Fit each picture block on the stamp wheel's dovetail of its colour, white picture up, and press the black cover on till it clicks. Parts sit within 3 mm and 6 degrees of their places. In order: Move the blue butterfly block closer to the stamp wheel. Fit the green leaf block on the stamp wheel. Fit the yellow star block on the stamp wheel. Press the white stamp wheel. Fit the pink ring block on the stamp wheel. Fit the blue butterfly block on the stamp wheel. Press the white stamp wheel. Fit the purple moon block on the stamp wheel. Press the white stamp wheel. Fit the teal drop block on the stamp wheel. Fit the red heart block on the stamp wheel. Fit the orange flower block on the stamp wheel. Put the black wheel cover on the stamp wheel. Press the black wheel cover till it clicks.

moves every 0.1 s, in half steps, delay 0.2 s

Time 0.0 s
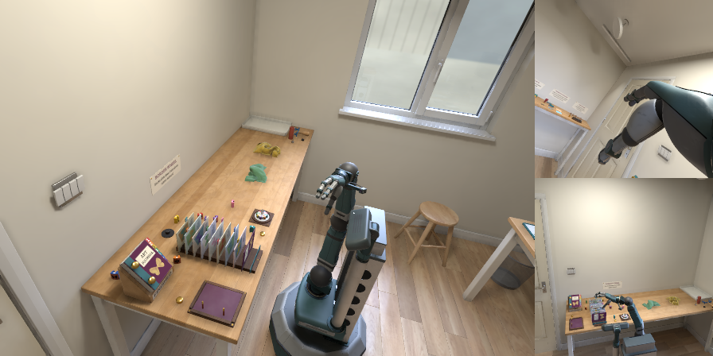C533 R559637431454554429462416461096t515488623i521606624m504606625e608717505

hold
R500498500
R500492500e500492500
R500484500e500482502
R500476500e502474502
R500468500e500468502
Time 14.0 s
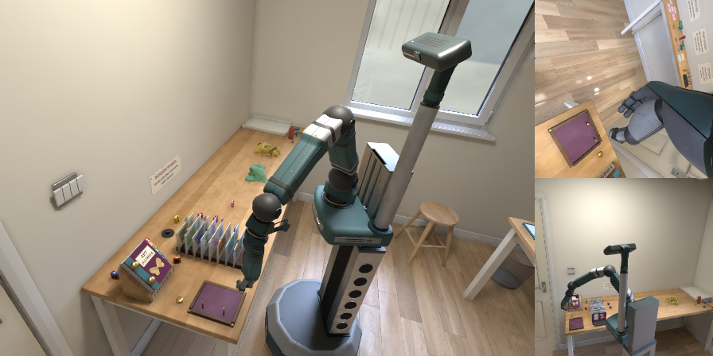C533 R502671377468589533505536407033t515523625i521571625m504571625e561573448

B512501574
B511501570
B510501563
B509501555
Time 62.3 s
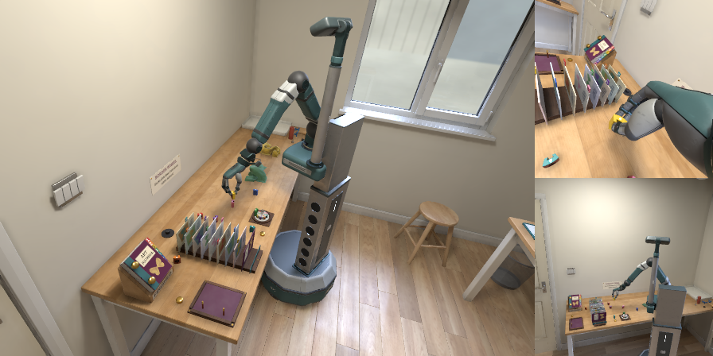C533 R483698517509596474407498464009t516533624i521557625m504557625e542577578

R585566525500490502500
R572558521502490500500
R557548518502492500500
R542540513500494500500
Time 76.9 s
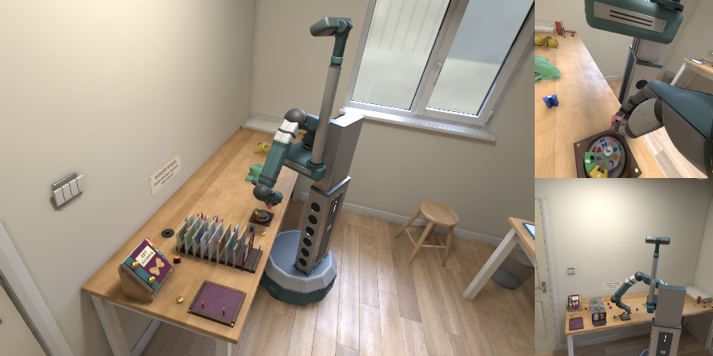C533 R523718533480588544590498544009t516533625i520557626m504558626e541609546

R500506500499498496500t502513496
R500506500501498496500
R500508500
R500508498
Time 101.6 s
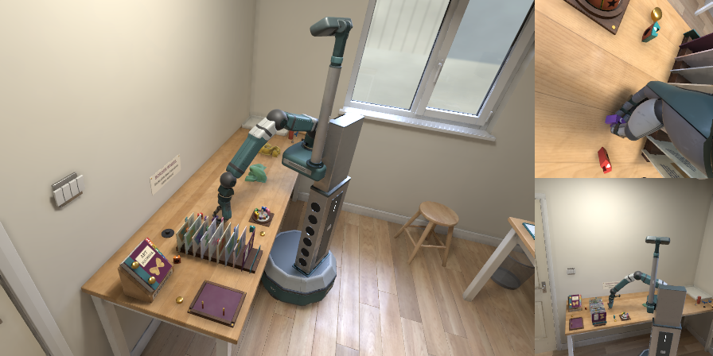C533 R457733514440576526554562443012t515529625i521556626m504555626e521616558

Rt501516496i499496498m500498499
Rt501511497i499493497m500496498
hold
Rt501509497
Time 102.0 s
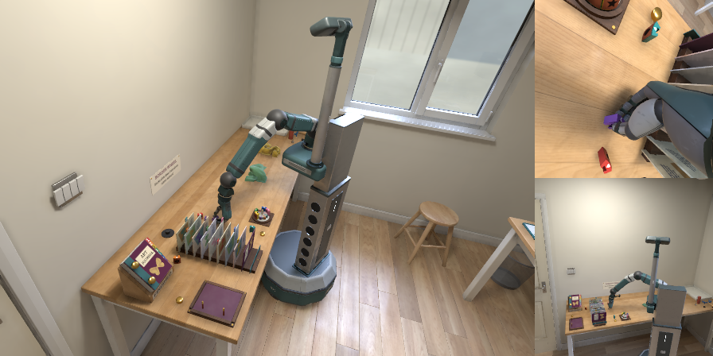C533 R457733514440576526554562443007t515534624i521557626m504556626e521616558

hold
R500498502
R500484502
R504470501498502500500
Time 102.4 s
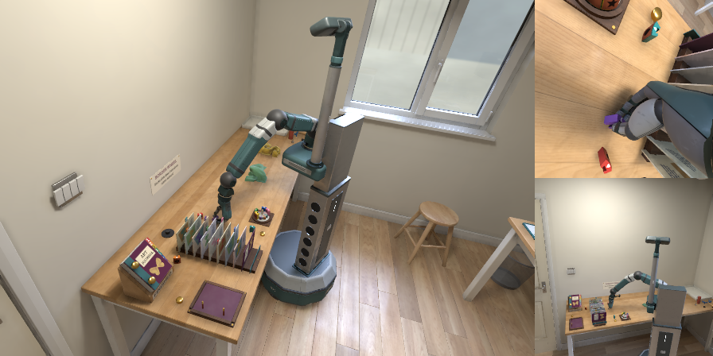C533 R457733514440576526554562443008t515533624i521556625m504556625e521616559

R523464501494512501500
R546464502488526503500
R568468504480540504500
R585474506472550504500
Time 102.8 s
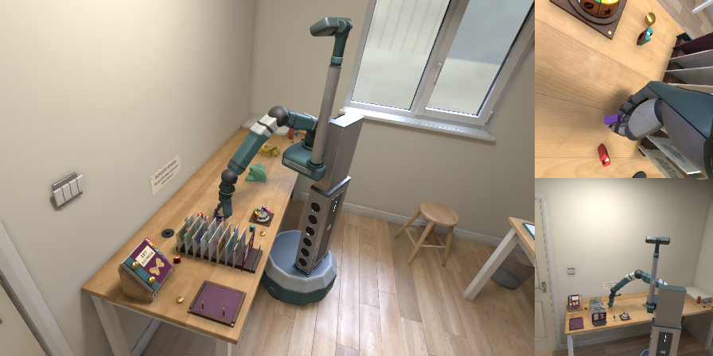C533 R461727515441576527549561438009t515533624i521556625m504556625e525607560

R593476506467554501500
R598476507465556497500
R598480509462554494500
R596482510459552492500
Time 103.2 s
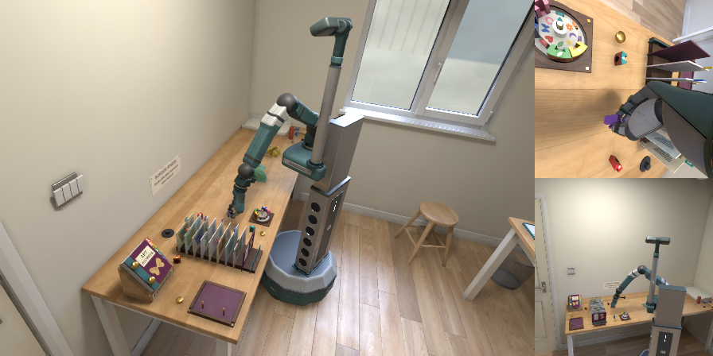C533 R479721516451581530520545413009t515533624i521556625m504556625e535592563

R588486510461546490500
R578488510465540489500
R563494509471534488500
R551498507475528489500
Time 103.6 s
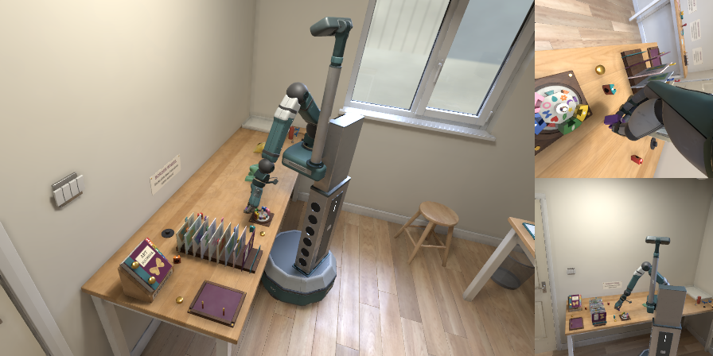C533 R500718518465592521487517402009t515533624i521556625m504556625e544584566

R538502506480520492500
R528504504487512495500
R515504501493506497500
hold
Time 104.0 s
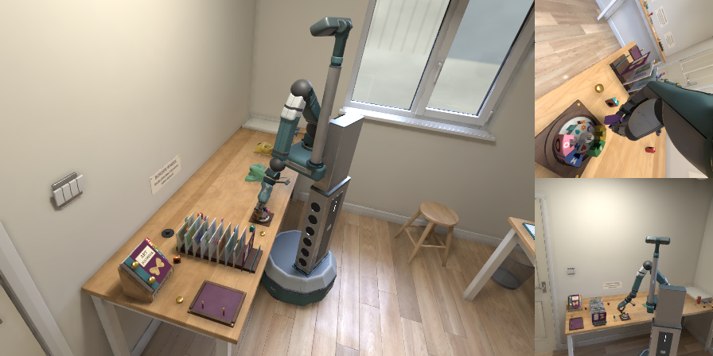C533 R511718520475596509469501405009t515533624i521556625m504556625e546582566

Rt500512497i500494498
hold
hold
R502504500
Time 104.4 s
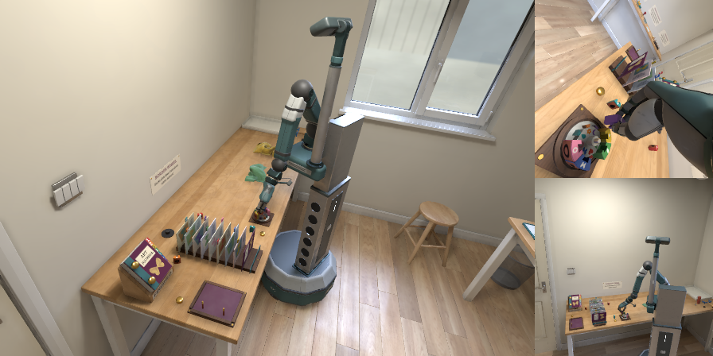C533 R511718519476597508468500405009t515533624i521556625m504556625e546582565

R502508500502498500500
R500508498
R500508498502498500500
R500508500
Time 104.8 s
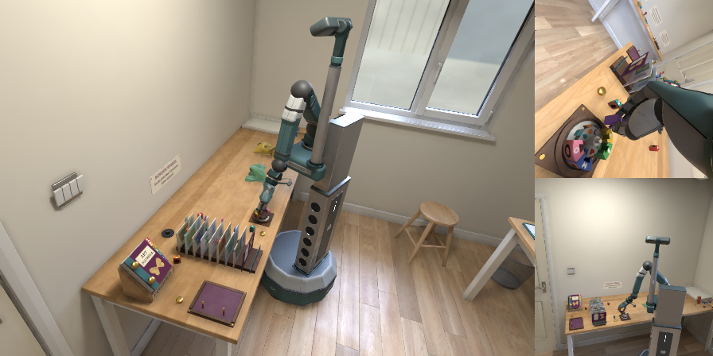C533 R511719519476597509469501405009t515533625i521556625m504556625e546583565

R500510502
R500510502
R500510502
R500510502
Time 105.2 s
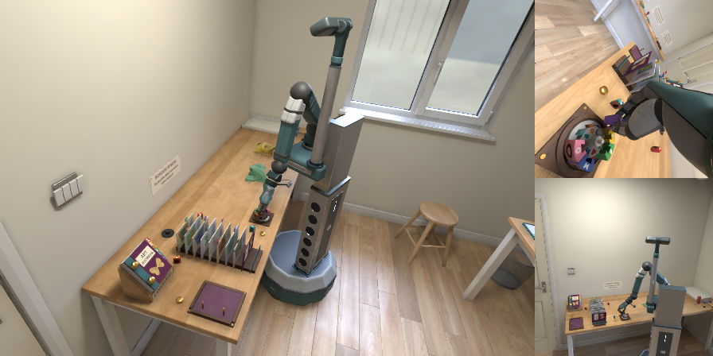C533 R511721519476597509469501405009t515533625i521556625m504556625e545585563

R500508502
R500508502
R500510502
R500510502
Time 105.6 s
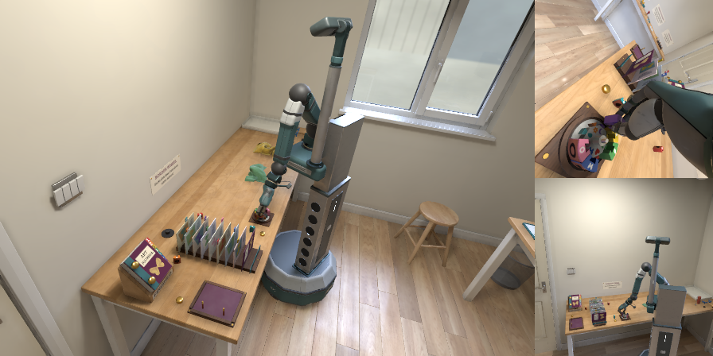C533 R511723520476597509469501405009t515533625i521556625m504556625e544586562

R500508502
R500506502
R500504502
R500504502
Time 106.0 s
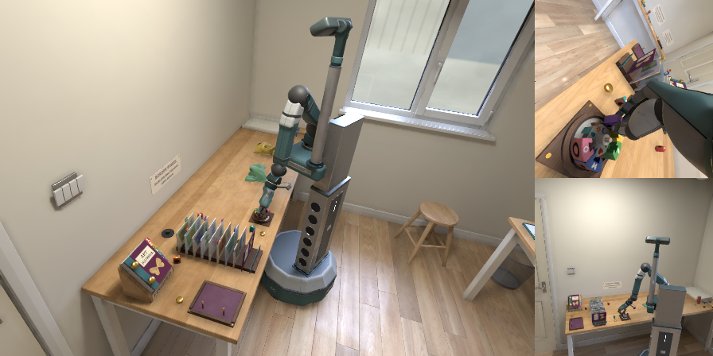C533 R512725520476597509469501405009t515533625i521556625m504556625e543588561

R500506502500500500500
R500506502
R500506502
R502506500
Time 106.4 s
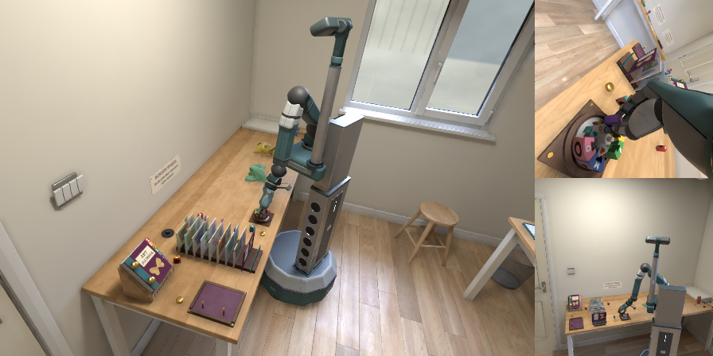C533 R512726520476597509469501405009t515533625i521556625m504556625e542589561

R502508500
R500508500
R500508500
hold
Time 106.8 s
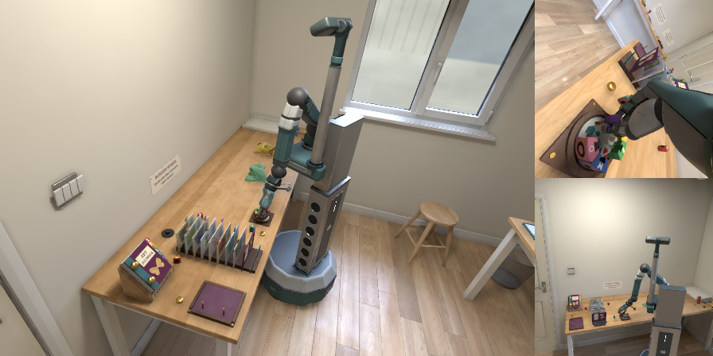C533 R512728520476597509469501405009t515533625i521556625m504556625e542590560

R500502500
hold
hold
Rt501509497i499495498m500496498
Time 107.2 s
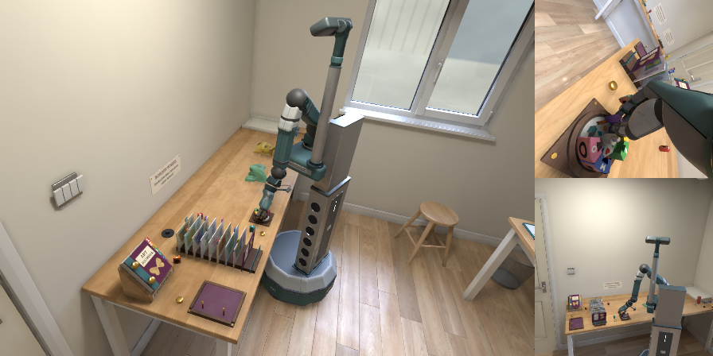C533 R512729520476597509469501405009t515533625i521556625m504556625e541591559

Rt500503499i500498499m500499499
Rt500499500i500501500m500501500
Rt500497500i500503500m500503500
Rt500495500i500505500m500505500
Rt500495500i500507500m500507500
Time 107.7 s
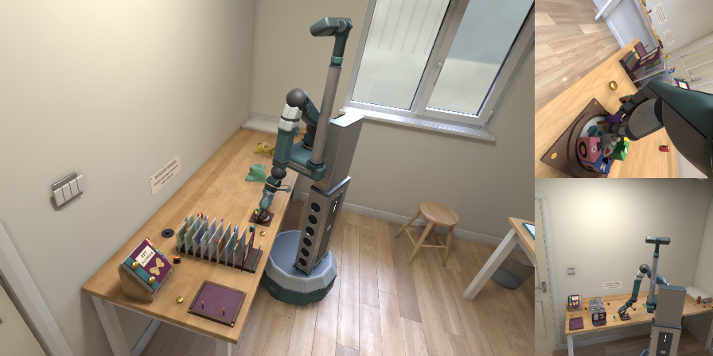C533 R512729520476597509469501405011t515531625i521558625m504558626e541591559

Ri500505500
Rt501497500m500503500
R500500500
Rt501497500
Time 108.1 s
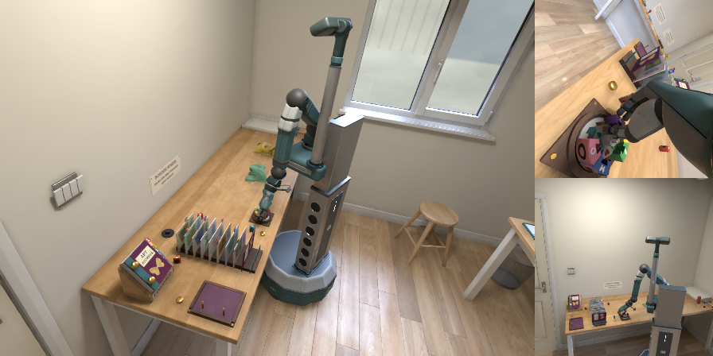C533 R512729520476597509469501405021t515528624i521564625m504565626e541591559

R500500498
hold
hold
hold
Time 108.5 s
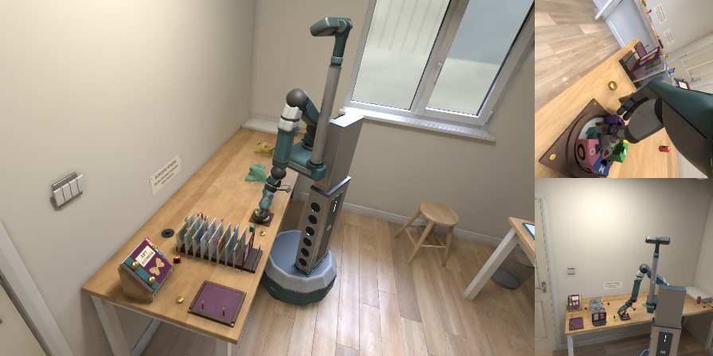C533 R511729520476597509469501405022t516527624i521564625m504565625e541591559

R502484500
R502470500t499498501
R502468498498510492500t499502500
R503474493498520482500t500498500i500505500m500505500
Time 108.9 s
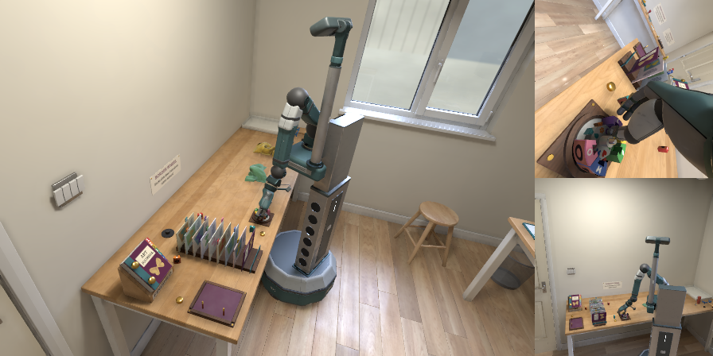C533 R512726520476597509469501405024t515526624i521564625m504565625e543588561

R503482487498530472500t500498500
R503490485499540466500
R502494483500548463500
R502496481500552463500
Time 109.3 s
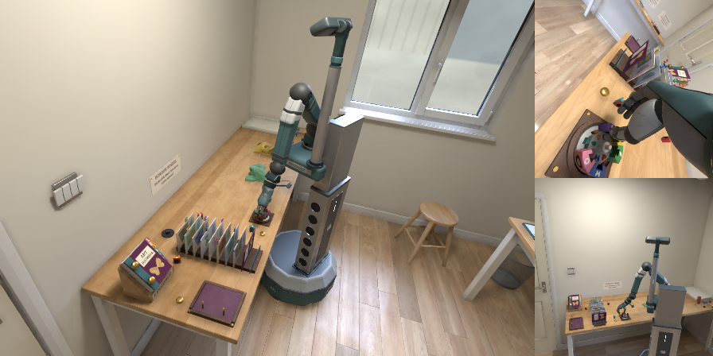C533 R513722517501599511446510416030t515524625i521569625m504569625e545585563

R502498481502554463500
R502498481503556465500
R498498482505558468500
R496500482506558470500
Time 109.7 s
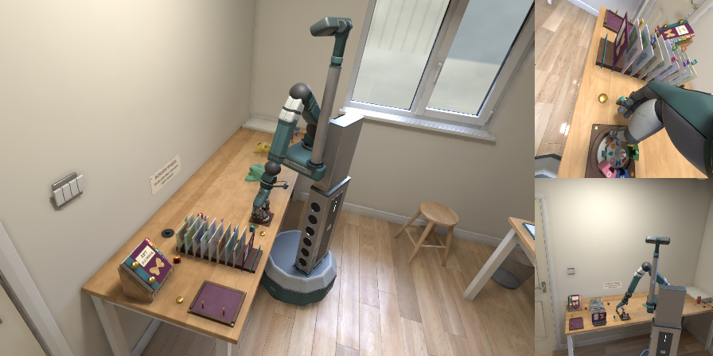C533 R515721513528596507424527440031t515524625i521569625m504570625e544586563

R496500482508558472500
R494500483511560473500
R492500483511560475500
R491502486514560479500
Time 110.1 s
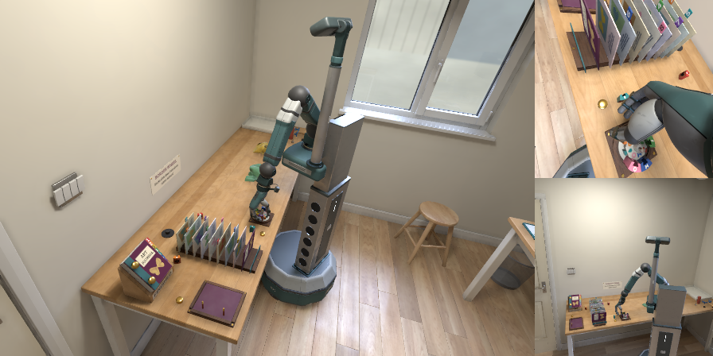C533 R515721509549587495414547479031t515524625i521569625m504570625e543589560

R489502486514562481500
R487502486517562482500
R487500488519562486500
R486502491520560488500
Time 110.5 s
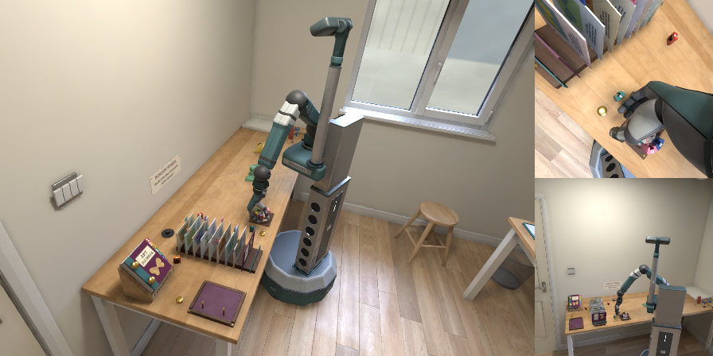C533 R512721505556580478426560530031t515524625i521569625m504570625e540594557

R486502491522560489500
R486500491523562491500
R484500493525560494500
R485502497526560496500
